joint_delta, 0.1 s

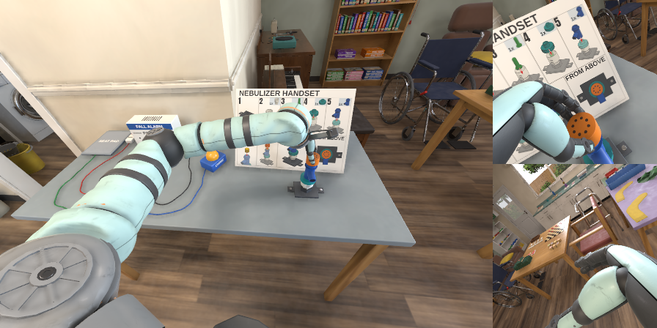R joints -49 91 90 144 -148 93 -42, 385 -387 410, 93 27 -23, 21 -94 -28, 81, tips 13 -10 103, 18 89 104, 3 90 105. L joints 74 50 -56 102 74 -89 121, 592 105 159, 11 -38 -92, -94 -35 3, 29, tips 10 -18 104, 20 -59 105, 4 -60 105. Torso joints 243. Base. Head 30 36. Camera 134 43 534, 61 40 -68, 50 -86 -6

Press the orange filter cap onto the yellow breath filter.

L490496497497485510497486t507460482i496528488m500515495 B500500500
